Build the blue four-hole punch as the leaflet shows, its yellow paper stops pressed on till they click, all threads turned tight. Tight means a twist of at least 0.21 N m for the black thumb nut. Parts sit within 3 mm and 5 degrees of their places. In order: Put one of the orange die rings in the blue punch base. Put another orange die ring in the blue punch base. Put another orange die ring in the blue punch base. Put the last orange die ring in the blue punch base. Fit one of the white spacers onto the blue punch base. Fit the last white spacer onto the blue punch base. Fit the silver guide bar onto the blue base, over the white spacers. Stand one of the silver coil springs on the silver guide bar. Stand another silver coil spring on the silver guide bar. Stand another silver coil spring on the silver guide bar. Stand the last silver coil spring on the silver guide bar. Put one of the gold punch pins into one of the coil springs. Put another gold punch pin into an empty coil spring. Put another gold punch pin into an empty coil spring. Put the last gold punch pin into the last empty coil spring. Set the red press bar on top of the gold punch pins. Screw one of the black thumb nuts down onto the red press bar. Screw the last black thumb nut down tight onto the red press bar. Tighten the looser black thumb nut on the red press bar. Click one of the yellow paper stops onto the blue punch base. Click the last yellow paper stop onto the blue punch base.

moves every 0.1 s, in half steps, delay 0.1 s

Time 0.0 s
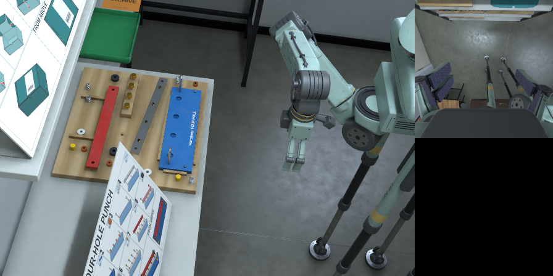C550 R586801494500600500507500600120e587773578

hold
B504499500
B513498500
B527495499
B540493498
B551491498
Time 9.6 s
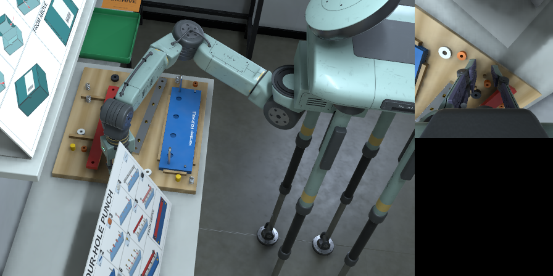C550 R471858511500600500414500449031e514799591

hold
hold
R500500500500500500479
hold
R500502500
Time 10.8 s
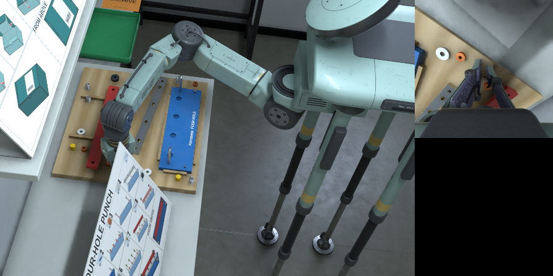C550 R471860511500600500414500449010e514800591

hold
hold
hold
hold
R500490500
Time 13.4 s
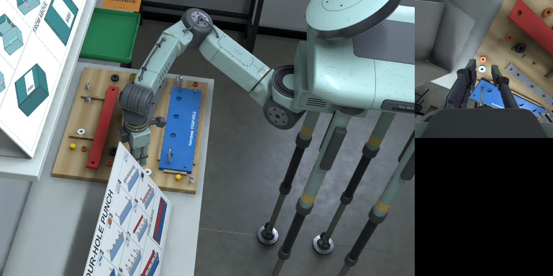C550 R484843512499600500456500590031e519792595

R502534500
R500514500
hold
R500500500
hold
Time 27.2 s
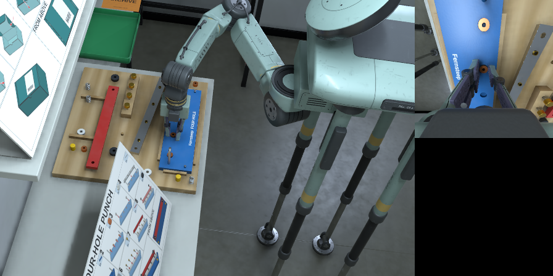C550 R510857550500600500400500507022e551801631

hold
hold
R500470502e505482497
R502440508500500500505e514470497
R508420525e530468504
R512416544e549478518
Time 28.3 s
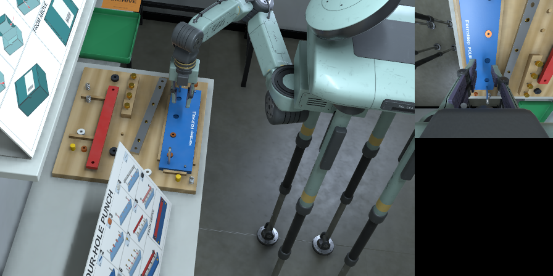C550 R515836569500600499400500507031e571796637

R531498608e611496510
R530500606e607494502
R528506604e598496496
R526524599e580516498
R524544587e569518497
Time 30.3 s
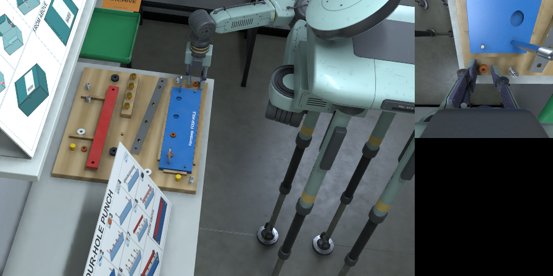C550 R527860610500600500400500507031e611806641

R500500500500500500479
hold
R500502500
hold
hold
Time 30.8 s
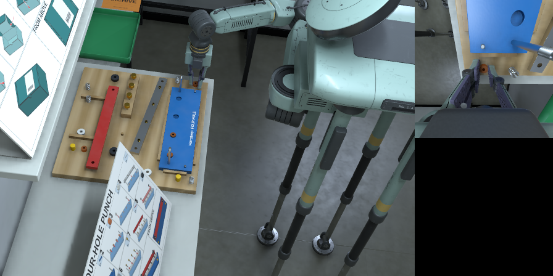C550 R527860610500600500400500507017e611806641

hold
hold
R500500500500500500493
hold
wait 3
R500472500e501480496
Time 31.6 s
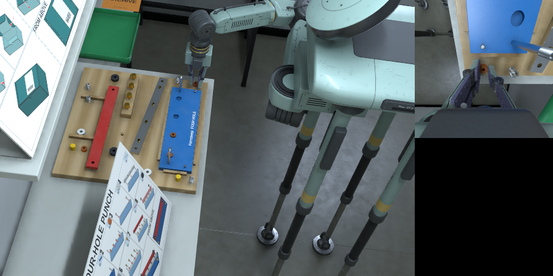C550 R527861610500600500400500507015e611806641

R500438498e498464492
R496408493e496452491
R494398483e483450489
R486406464e469446489
R478424439e453446490
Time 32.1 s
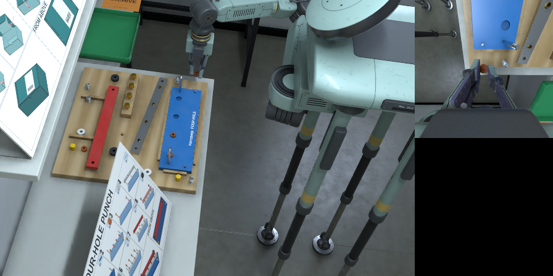C550 R526844609500600500400500507015e610797639

R469458417e436452490
R461486402e424456489
R460506394e407484496
R460516396e395504499
R464540406e401514498
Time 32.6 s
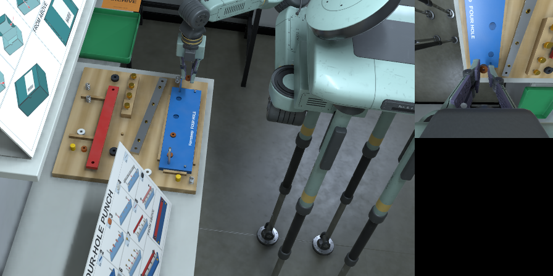C550 R518834588501600500400501507015e592786636

R470564423e408538502
R480580449e432552507
R489586472e461548509
R498568490e485530505
R500538498500500502500
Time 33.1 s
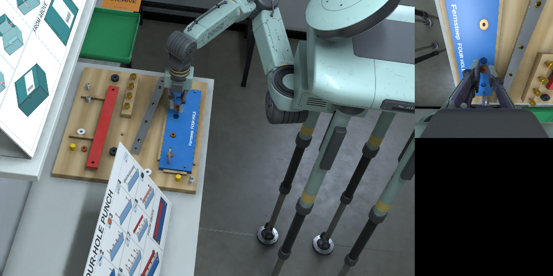C550 R511851570501600500400501507015e572794637

R500516500
hold
hold
hold
R500502500502500500500
R500504500504500499500
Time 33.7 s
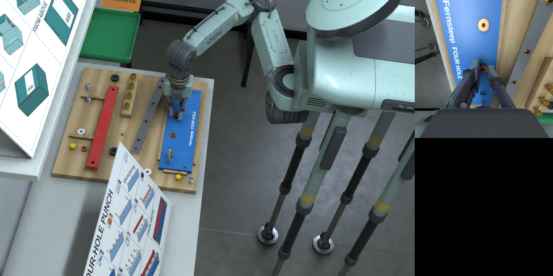C550 R511856570500600500400500507015e571796638

hold
hold
hold
R500504500
R500508500
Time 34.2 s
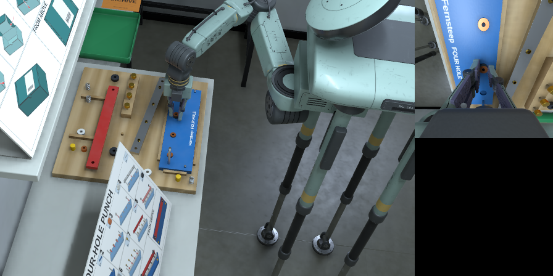C550 R511856570500600502400500507015e570796637

hold
R500502500
hold
hold
R500500500500500500510
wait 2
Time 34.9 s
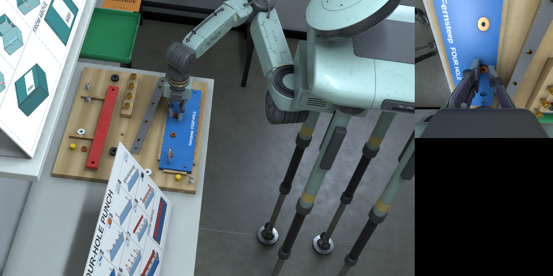C550 R511857570500600502400500507016e570796637

hold
hold
hold
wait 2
R495478497
R484456491500506500505
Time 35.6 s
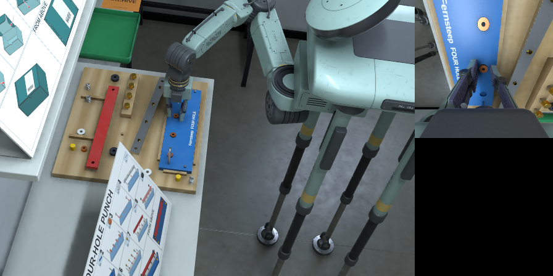C550 R511857570500600502400500507026e570796637

R455452475500520500500e459464474
R430460461500534500500e427478467
R420474456500548500500e414496464
R425486460498556502500e428492463
R430494463498560502500e434498464
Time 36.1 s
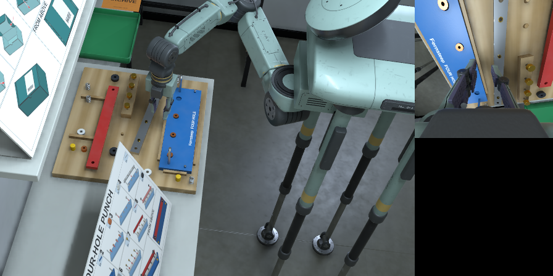C550 R499847563501600501404500529031e557792631

R434496464500562502500e435510466
R435500466500562502500e440504462
R435498466500560502500e450488458
R434496464500562502500e447498457
R436500463498562502500e446516459
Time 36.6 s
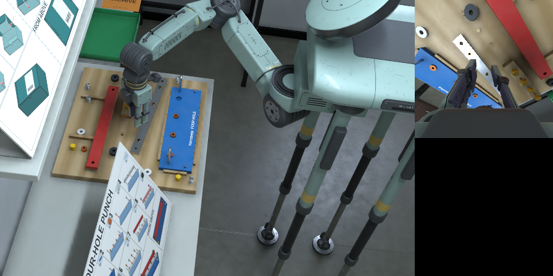C550 R479846552501600501439500579031e541791620

R437502465498560502500
R435500466500560502500
R435500466500560502500
R432502464500560502500
R425504460498558502500e455496436
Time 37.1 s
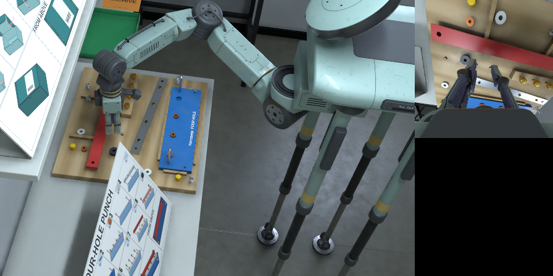C550 R462846543501600500490500599031e527792607

R420506455498554502500e453500427
R423512458500538502500e455510428
R437520465500520502500e462518439
R460524478
R486524493500502502500
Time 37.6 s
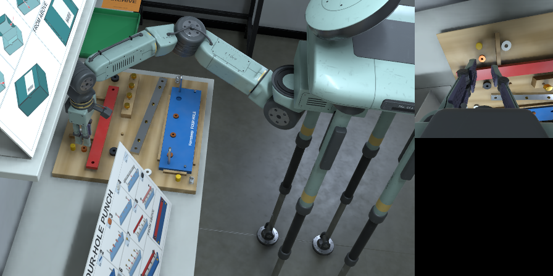C550 R444850533501600500524500597031e515794589

R498516502
hold
hold
hold
R500520502
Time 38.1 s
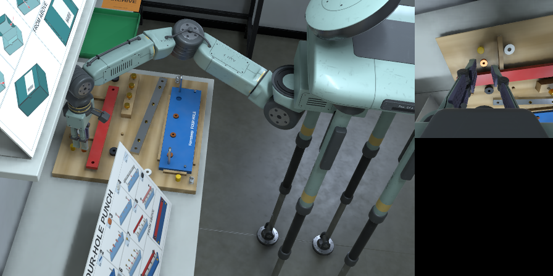C550 R443852533500600500525500597031e514796588

R500540502
R498544502
R500530500
R500516500
hold
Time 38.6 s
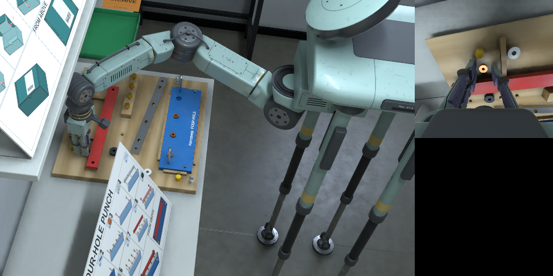C550 R443860533500600500524500597031e513800590

hold
R500498500500500500479
R500500500
Re502494500
R500502500
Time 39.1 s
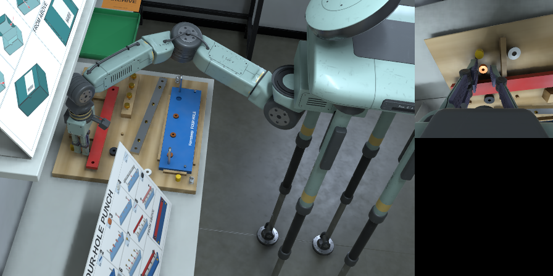C550 R443860533500600500524500597021e513800590

hold
hold
hold
R500500500500500500493
hold
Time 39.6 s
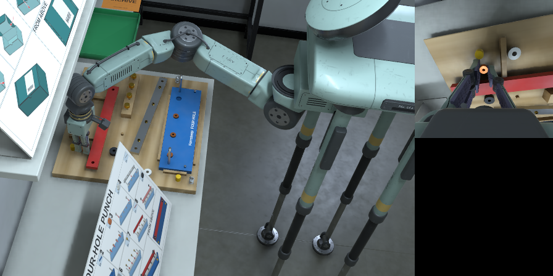C550 R443861533500600500524500597015e513800590

hold
hold
hold
R500474500
R507450505
R532446524500494500500
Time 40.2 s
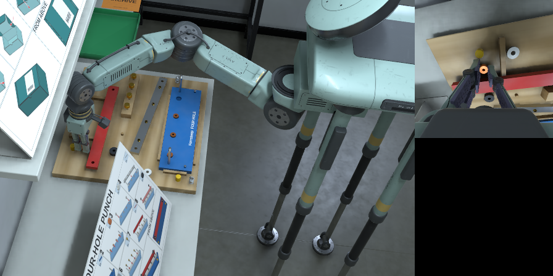C550 R443857533500600500524500597015e513799590

R558460546500486500500e545468564
R571478562500474500500e557474579
R576490563500466498500e559488581
R573498559500458498500e556500575
R565500553500458498500e551502562
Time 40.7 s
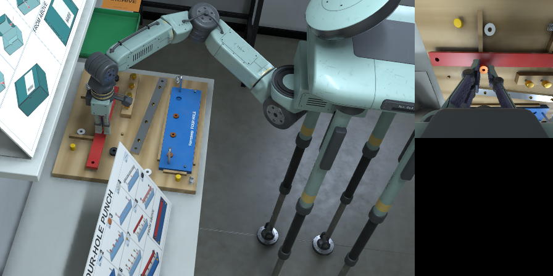C550 R459850546499600500505500600015e525793605

R563502551500456498500e552504558
R560502550500456498500e551506552
R560502550502456498500
R563500551502458498500
R561500550500458498500
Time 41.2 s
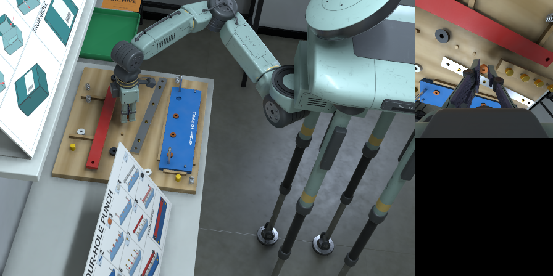C550 R475850559499600500466500594015e539794620

R560502550500456498500
R560502550500458498500e563512541
R560500548500458500500
R560500550500458500500
R563502551502458498500
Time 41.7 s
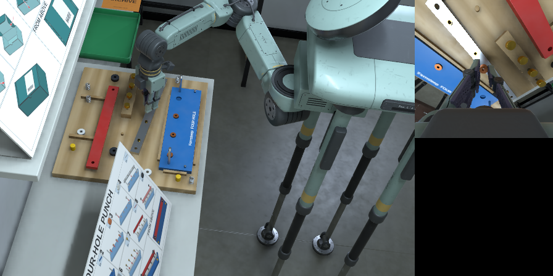C550 R491850572499600500433500574015e556798632

R571504558502460498500
R578506562500464498500e596526534
R575512561500474498500
R565518551500484498500
R540524532
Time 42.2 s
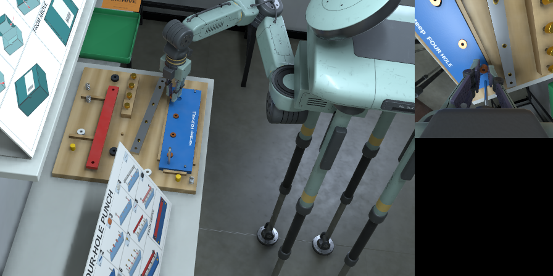C550 R508851586499600500414500552015e578805641

R515526511
R500518500502500500500
hold
hold
hold
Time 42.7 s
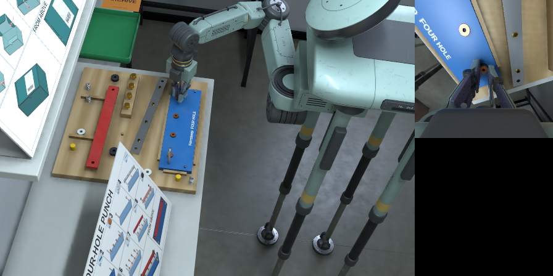C550 R513856590500600500413500549015e585810643

hold
R500502500500500502500
hold
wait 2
R500500500502500502500
hold
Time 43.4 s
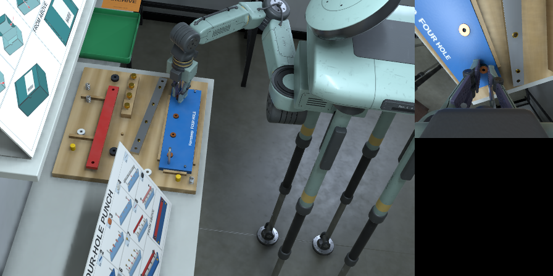C550 R513856590499600500413499549015e585810643

R500500500502500502500
hold
hold
R500504500
R500508500
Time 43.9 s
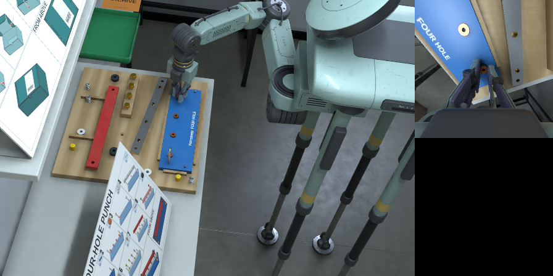C550 R513856590498600502413497549015e585809643

hold
hold
R500500500
hold
R500500500500500500511
hold
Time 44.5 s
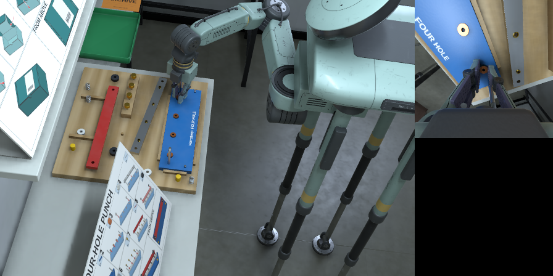C550 R513857590498600502413497549015e585810643

hold
hold
hold
hold
R500470498e500482498
R498440492500500500511e492464494
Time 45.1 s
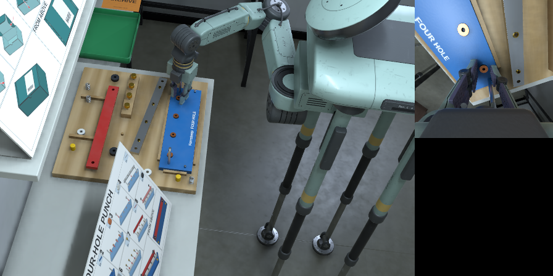C550 R513857590498600502413497549026e585810643

R492418473e475448487
R487414450500500498500e452440480
R479428425e432440472
R474446405e418444465
R470466394e411452461
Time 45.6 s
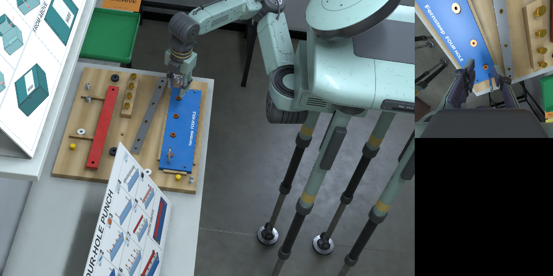C550 R510839580499600502413498549037e576797639

R469480390498500498500e409456453
R471490388e410462447
R471496392e411472442
R469498390e398500439
R469500390498500500500e401506434
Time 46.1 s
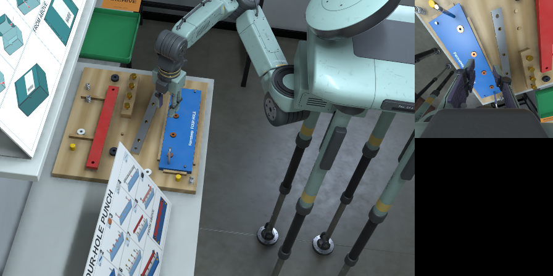C550 R503833552500600501413499549037e552786625

R469504390e414496427
R471510392498500500500e415508425
R473528397e416530427
R475552409498500500500
R482574440
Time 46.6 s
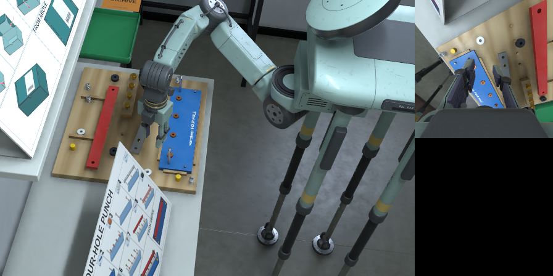C550 R495836523500600501413500549037e528788606

R490586465
R495568489e487528499
R500544498
R500518502
hold
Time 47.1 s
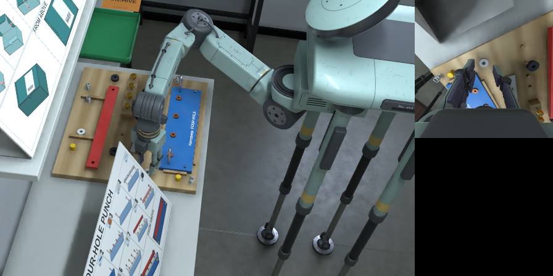C550 R493852514500600500413500549037e520796600

hold
hold
R500520500
R498538500
R498540500
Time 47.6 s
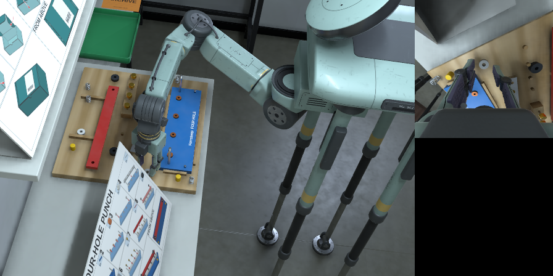C550 R493855514500600500413500549037e520797600

R500528500
hold
R500504500
hold
R500500500500500500480
R500500500
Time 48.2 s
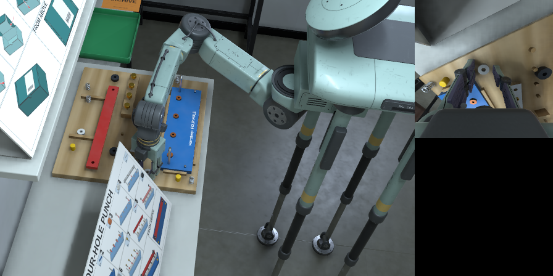C550 R492861514500600500413500549037e519801601

hold
hold
hold
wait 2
R500500500500500500493
R500500500500500500504
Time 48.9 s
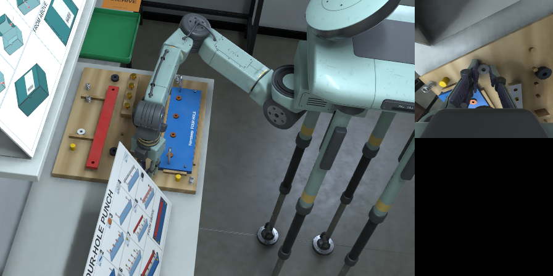C550 R492861514500600500413500549022e519801601

hold
hold
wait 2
R500476500e506480501
R500446502500496500500
R502420502500484500500
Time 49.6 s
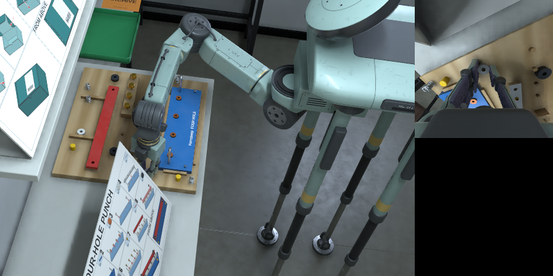C550 R492861514500600500413500549022e520799601

R505408503500472500500
R513402505500464500500e512466497
R525404511500460500500e515468501
R544430521502462500500e520480516
R558464530502466498500e523496530
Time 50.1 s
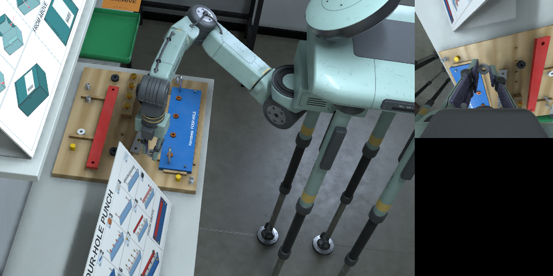C550 R494838515499600499404500529022e523791601

R560498529502476498500
R548522524500488498500
R529530512
R509524504500498498500
R500514500
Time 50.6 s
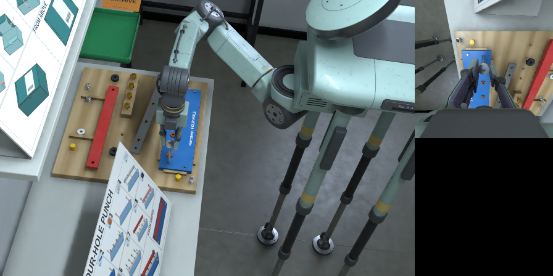C550 R507834522500600500400500508022e527793608

R500506500
hold
R500500500
hold
hold
R498502500498500498500
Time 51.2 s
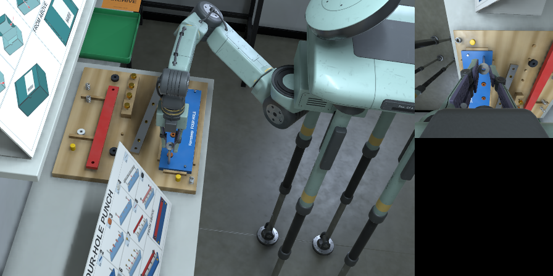C550 R508836522500600500400500507022e527794609

hold
hold
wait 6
R500500500500500498500
hold
hold
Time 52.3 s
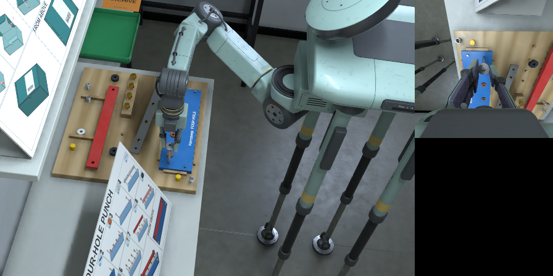C550 R508837522501600499400501507022e527795609

hold
R500510500
R500520500
R500524500
R500520500e501504504
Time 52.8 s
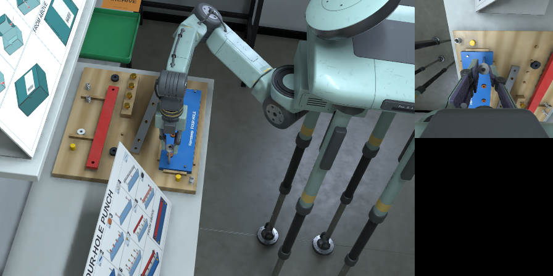C550 R508839522502600498400502507022e527796609

R502514500
hold
hold
hold
R500522500502500502500
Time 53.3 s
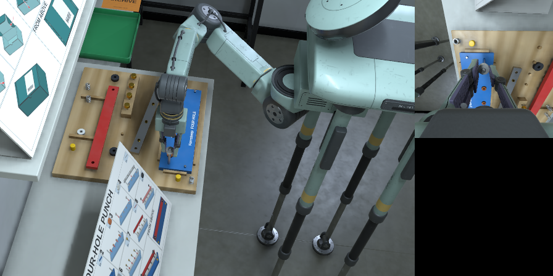C550 R508842522502600498400502507022e527797610

R500544500503500503500
R500560500
R500560500500500502500e497522505
R500548500
R500530500
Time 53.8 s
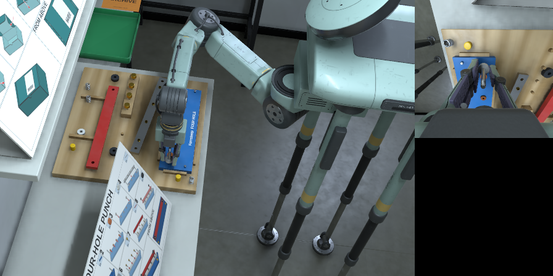C550 R508854522500600500400500507022e526801610

R500514500
hold
hold
hold
R500500500500500500511
hold
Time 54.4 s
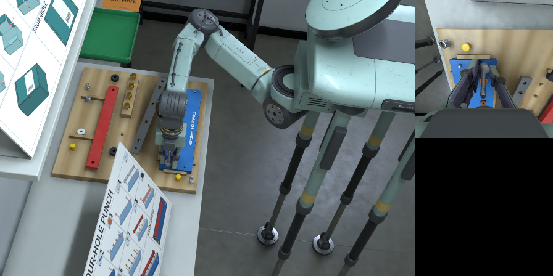C550 R508857522500600500400500507022e525803610

hold
hold
hold
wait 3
R500472500
R500442500
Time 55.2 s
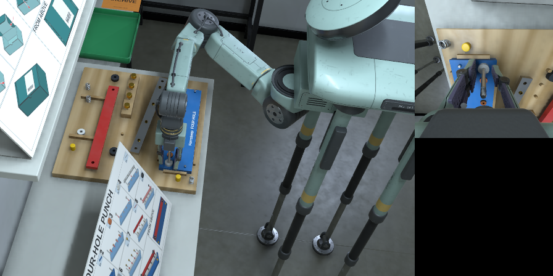C550 R508857522500600500400500507033e525803610

R500414500e508458492
R497410503e510454491
R479424509
R459452518500498500504
R430476528500496500500
